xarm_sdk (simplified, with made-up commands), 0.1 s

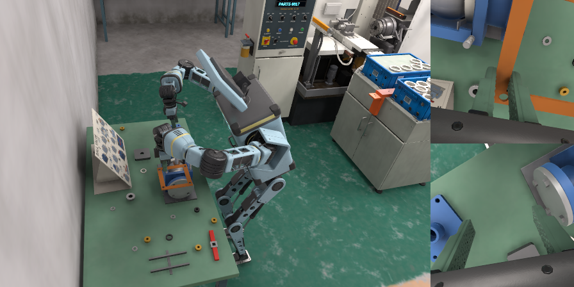R 385 -209 224, -20 12 -97, 28 96 6, 70. L 504 131 227, -1 3 -100, 1 100 3, 16. Base. Camera 676 1317 1357, -26 -73 -63, -96 27 8
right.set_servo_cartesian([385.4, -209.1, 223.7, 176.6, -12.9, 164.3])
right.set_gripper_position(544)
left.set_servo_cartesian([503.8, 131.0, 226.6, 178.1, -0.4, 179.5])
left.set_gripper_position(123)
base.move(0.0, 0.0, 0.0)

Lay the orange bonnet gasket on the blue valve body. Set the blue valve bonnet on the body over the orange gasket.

right.set_servo_cartesian([376.8, -259.9, 210.8, 177.0, -10.2, 167.2])
left.set_servo_cartesian([492.6, 83.8, 248.6, 178.0, -0.4, 179.5])
left.set_gripper_position(2)
